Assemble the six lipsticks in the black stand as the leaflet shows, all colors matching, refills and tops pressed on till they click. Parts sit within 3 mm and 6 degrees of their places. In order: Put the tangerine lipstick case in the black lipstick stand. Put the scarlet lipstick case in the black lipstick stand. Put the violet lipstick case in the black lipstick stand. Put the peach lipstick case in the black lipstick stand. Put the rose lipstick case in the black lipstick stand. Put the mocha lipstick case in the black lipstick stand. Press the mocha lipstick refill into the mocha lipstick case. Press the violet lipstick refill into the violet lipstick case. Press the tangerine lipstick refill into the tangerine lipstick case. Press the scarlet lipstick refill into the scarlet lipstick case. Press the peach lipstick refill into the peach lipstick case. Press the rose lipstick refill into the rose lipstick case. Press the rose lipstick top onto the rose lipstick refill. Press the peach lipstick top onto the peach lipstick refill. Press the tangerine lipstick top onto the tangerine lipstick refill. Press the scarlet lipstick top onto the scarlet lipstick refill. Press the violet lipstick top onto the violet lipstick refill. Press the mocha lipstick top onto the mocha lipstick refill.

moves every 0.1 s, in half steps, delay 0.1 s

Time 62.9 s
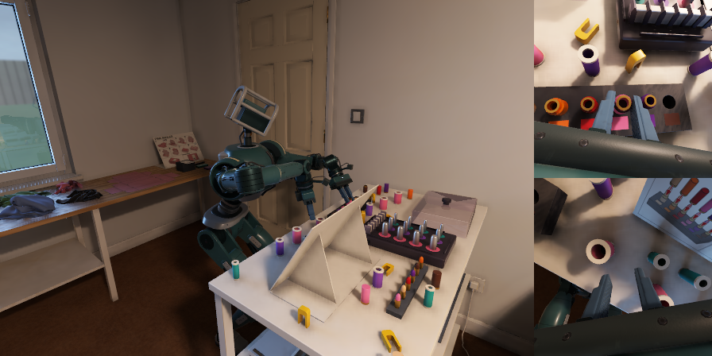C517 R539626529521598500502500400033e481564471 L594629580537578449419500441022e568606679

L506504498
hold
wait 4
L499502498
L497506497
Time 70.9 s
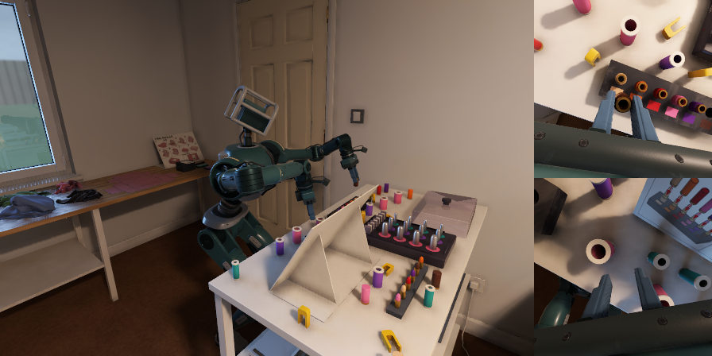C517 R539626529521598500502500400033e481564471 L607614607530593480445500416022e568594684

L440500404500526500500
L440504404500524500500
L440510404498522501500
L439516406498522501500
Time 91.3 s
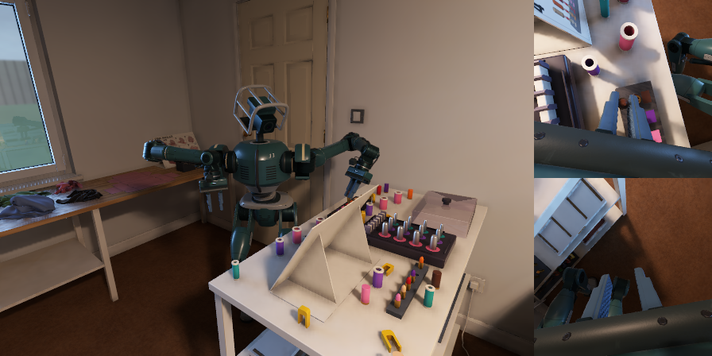C517 R440617534506598480404500472033e369561576 L581615557455587480459500591013e609570641

L476548530e488512523
L492536509500504500500
L498518501
hold
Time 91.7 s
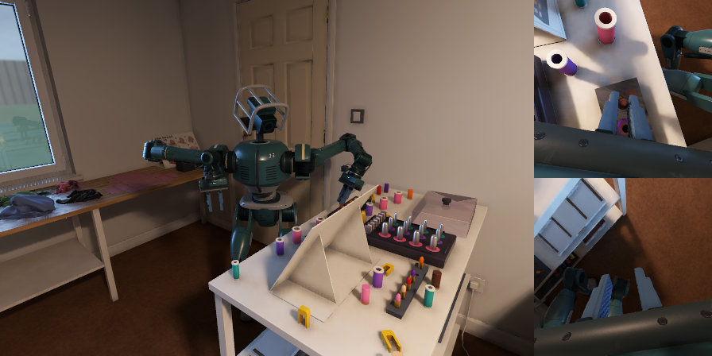C517 R440617534506598480404500472033e369561576 L577623563453587482464500593013e605571647

hold
hold
L500502497
L501504494
L501506494
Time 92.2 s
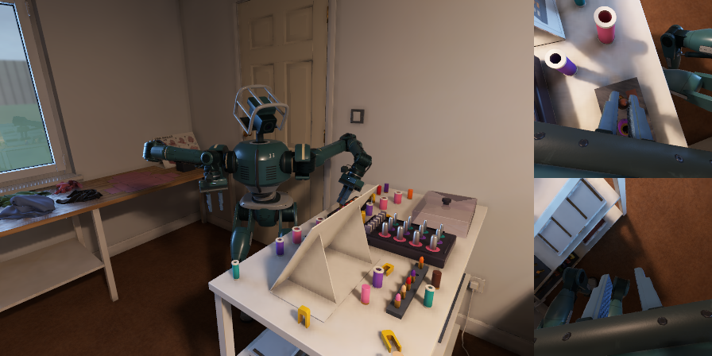C517 R440617534506598480404500472033e369561576 L577624562454587482464500593013e606571647

L500510497
L502512499
L500512500
L500510500
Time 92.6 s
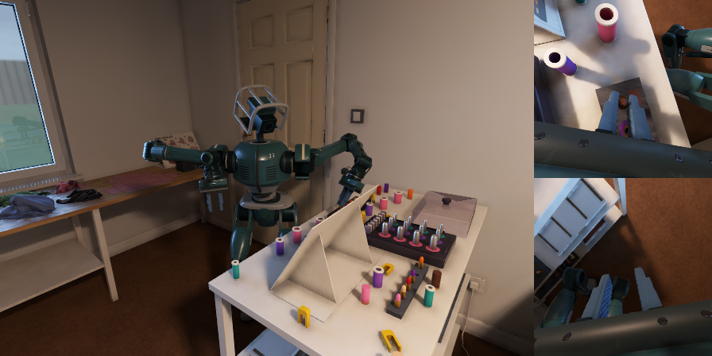C517 R440617534506598480404500472033e369561576 L577626562454587482464500593013e606571646

L500510500
L500510500
L500512500
L500512500
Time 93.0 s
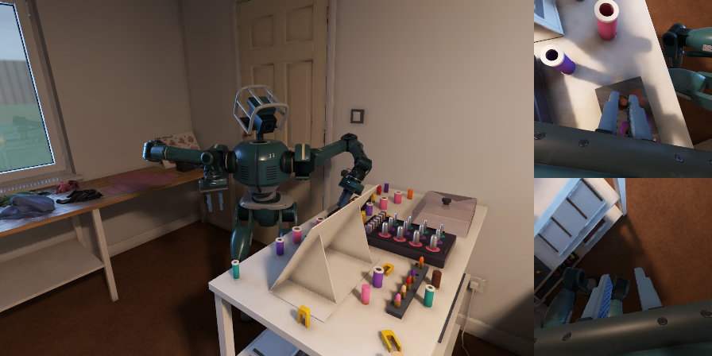C517 R440617534506598480404500472033e369561576 L577628562454587482464500593013e606571645

L500510500
L500514500
L500518500
L502500499500500500500
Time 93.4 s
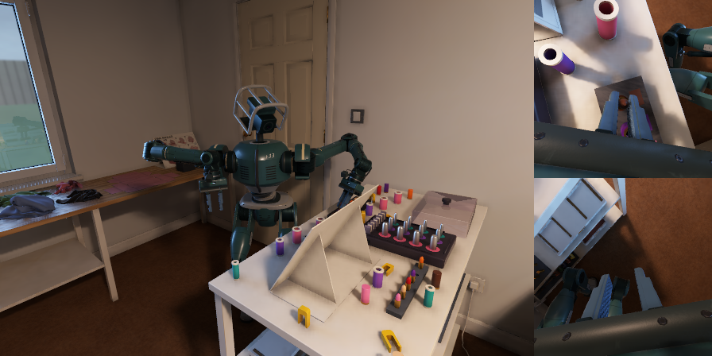C517 R439617534506598480404500472033e369561576 L577629562453586482464500593013e607571645

hold
L500500500
hold
hold
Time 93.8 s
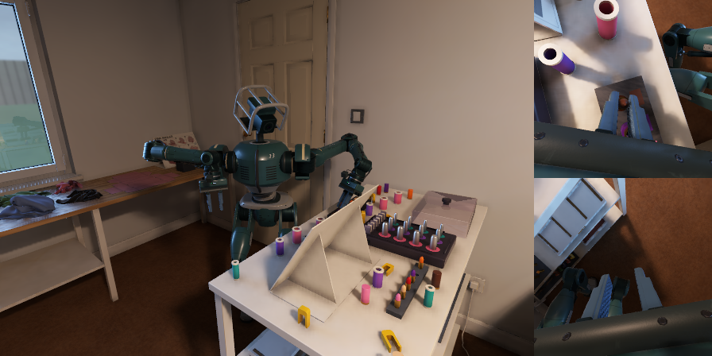C517 R440617534506598480404500472033e369561576 L577629562453587482464500593013e607571645

hold
L500500500500500500520
hold
hold
hold
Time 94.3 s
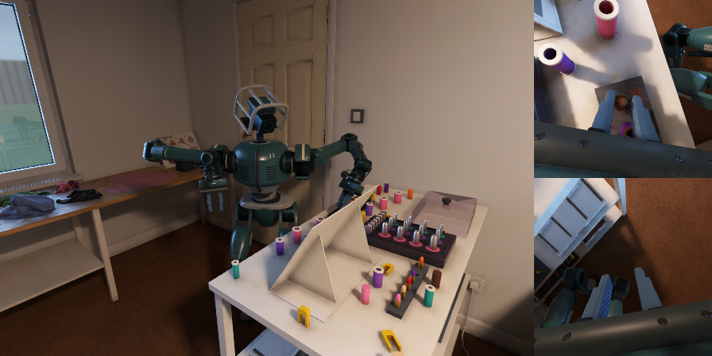C517 R440617534506598480404500472033e369561576 L577629562453587482464500593028e606571645

L500498500
L500486500
L500470500
L500452497500498500500
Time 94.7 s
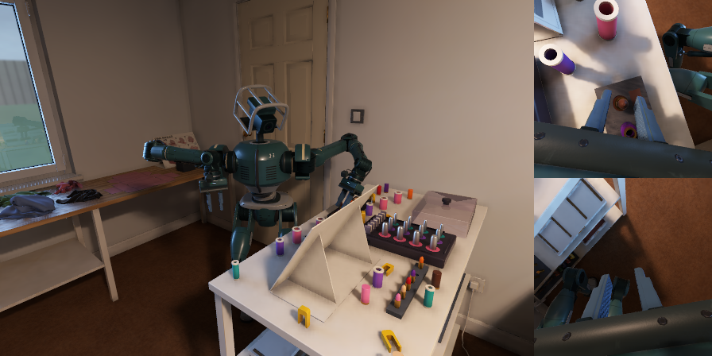C517 R440617534506598480404500472033e369561576 L577628562453587482464500593033e606571646

L504442492
L516448472501494502500
L528460446501492502500
L539476422500488503500
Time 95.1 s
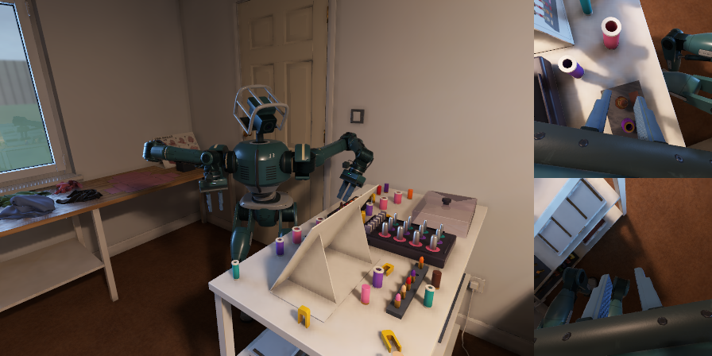C517 R440617534506598480404500472033e369561576 L578618560454587481463500593033e607570644

L546488408500484503500e539506424
L548496404497482503500e535512423
L550500403497480503500e529512425
L548504401497480503500e525516426
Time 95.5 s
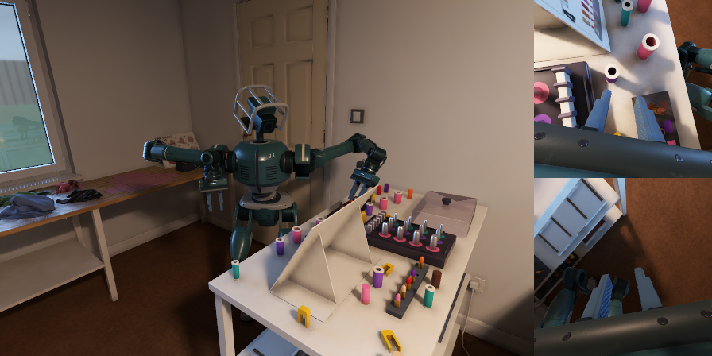C517 R440617534506598480404500472033e369561576 L587613541454585476453499588033e614570629

L547508400497478503500
L543506398497476503500
L539506396496476501500
L533506395496476501500
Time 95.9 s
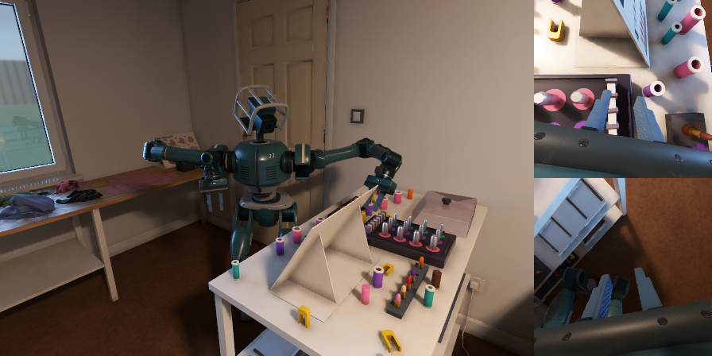C517 R440617534505598480404500472033e369561576 L597614520456584468440499580033e619574613

L528506392496474501500
L523506389494474502500
L517504388494474502500
L513504389496476501500
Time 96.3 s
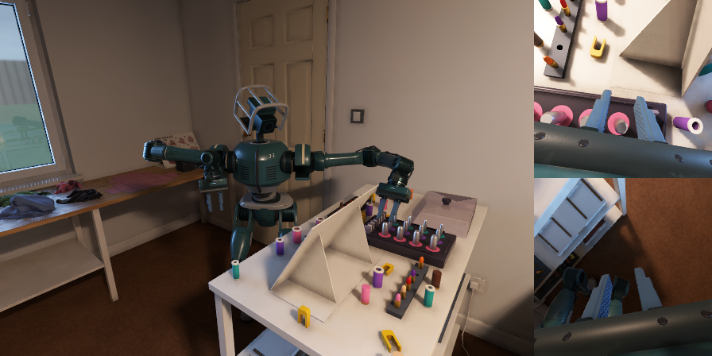C517 R440617534505598480404500472033e369561576 L603615498460582458427499568033e620582595

L507502388494476499500
L503504389494478499500
L500504389494478499500e460524406
L500508389494480499500e453512407
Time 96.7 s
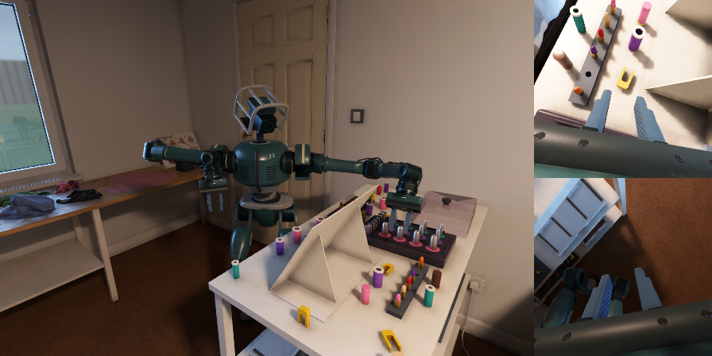C517 R440617534505598480404500472033e369561576 L605617475466580450417499555033e615591575

L501510391494482499500
L502520401496484498500
L500530415496486498500
L501536445
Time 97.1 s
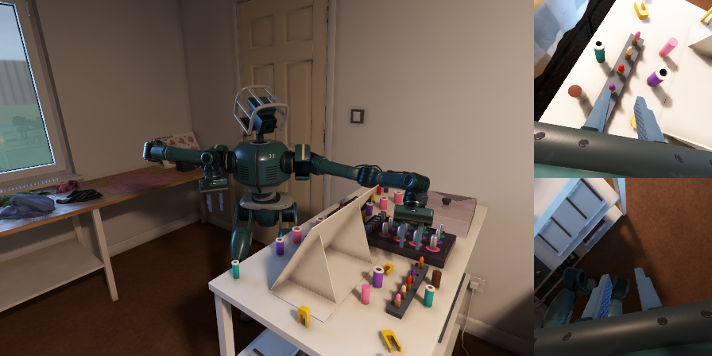C517 R440617534505598480404500472033e369561576 L605620453472579445410499544033e603593555

L503538472497496497500
L504528492
hold
hold
